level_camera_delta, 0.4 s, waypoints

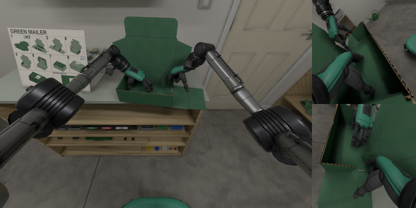R 111 391 497, 8 99 -9, -79 12 60, 72, tips 15 -12 123, 16 105 124, 6 44 75, -10 40 66, -22 39 60. L -89 418 497, 3 100 1, -100 3 8, 96, tips 16 11 123, 21 -106 124, 4 -106 125, -13 -107 122, -28 -104 102. Base. Head 0 39. Camera 1293, 0 72 69, 100 0 0

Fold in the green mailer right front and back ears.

R491506524500500500501t500500500i499502499m500500500r499500500l500500500 L499519501498497505500t503497500i500500500m496499502r500500500l500500500 B500500500
